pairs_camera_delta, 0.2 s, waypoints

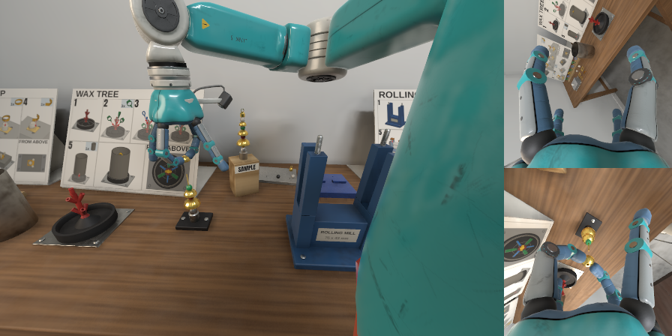R -127 -12 337, 0 90 43, -30 41 -86, 13, tips 0 -13 110, 81 0 120, 0 13 110, -75 0 122. L -393 9 -101, -16 16 97, 92 38 9, 126, tips 0 73 123, 73 0 123, 0 -73 123, -73 0 123. Base. Head -53 26. Camera 287, 0 -90 -44

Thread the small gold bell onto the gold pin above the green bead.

R: position x=+0 y=+1 z=+1 grip=-13 thumb thumb_x=+0 thumb_y=+4 thumb_z=-3 index index_x=+4 index_y=+0 index_z=-3 middle middle_x=+0 middle_y=-7 middle_z=-5 ring ring_x=+0 ring_y=+0 ring_z=+0 | L: position x=+0 y=+0 z=+0 | base forward=+0 left=+0 turn_left=+0.0
